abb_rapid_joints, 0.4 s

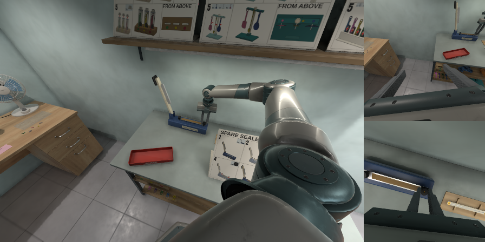R joints 77 70 -97 84 87 -70 -117, 557 -578 97, 0 0 -100, -74 -67 0, 23. L joints 5 63 18 125 -91 73 -6, 535 385 343, 57 -52 -63, -62 -78 9, 128. Torso joints 802. Base. Head -36 43. Camera 121 -49 733, 59 -43 -68, -59 -81 0
T_ROB_R: MoveAbsJ [76.9,69.9,-97.3,84.4,87.3,-70.1,-116.9], vmax, fine, tool0;
T_ROB_R: g_MoveTo 23.2;
T_ROB_L: MoveAbsJ [4.6,62.5,17.6,124.7,-90.9,73.5,-6.2], vmax, fine, tool0;
T_ROB_L: g_MoveTo 128.0;
Set_torso [802.2];
Set_base [0.0,0.0,0.0];
Set_head [-36.1,43.0];

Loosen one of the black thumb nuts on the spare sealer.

T_ROB_R: MoveAbsJ [77.3,69.7,-97.9,84.2,87.4,-70.1,-159.3], vmax, fine, tool0;
T_ROB_R: g_MoveTo 0.2;
T_ROB_L: MoveAbsJ [4.6,62.5,17.5,124.7,-90.9,73.5,-6.2], vmax, fine, tool0;
